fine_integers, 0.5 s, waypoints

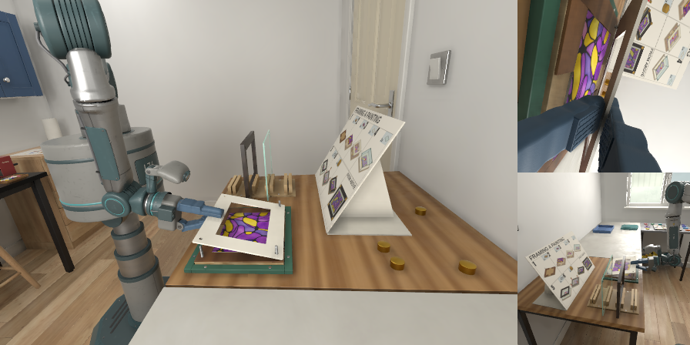R 488 -276 60, 98 0 -22, 22 0 98, 2. Base. Camera 677 -810 352, -13 94 -32, 99 11 -8
48836,-27625,6008,13734,13717,11000,191,0,0,0

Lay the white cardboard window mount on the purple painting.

48637,-27648,6008,13732,13706,10995,1400,-8,-41,-6
